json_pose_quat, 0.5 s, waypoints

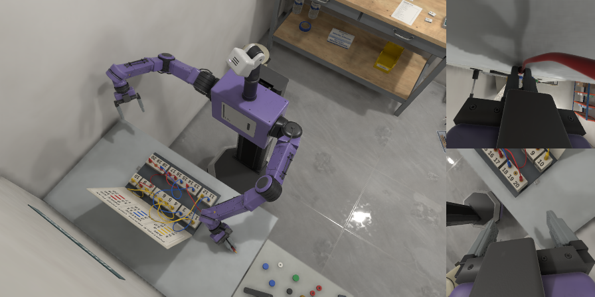R 391 -458 1118, 25 44 -86, 88 -48 1, 94. L 589 305 868, 13 77 -62, -99 16 0, 11. Base. Camera 829 405 2477, -36 -25 -90, -59 81 1
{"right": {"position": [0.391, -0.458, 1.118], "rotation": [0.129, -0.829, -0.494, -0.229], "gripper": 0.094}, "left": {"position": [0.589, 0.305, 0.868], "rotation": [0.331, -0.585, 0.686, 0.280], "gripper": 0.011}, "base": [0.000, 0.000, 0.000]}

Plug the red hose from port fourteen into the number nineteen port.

{"right": {"position": [0.392, -0.458, 1.118]}, "left": {"position": [0.564, 0.239, 0.953], "rotation": [0.326, -0.656, 0.657, 0.176], "gripper": 0.000}}
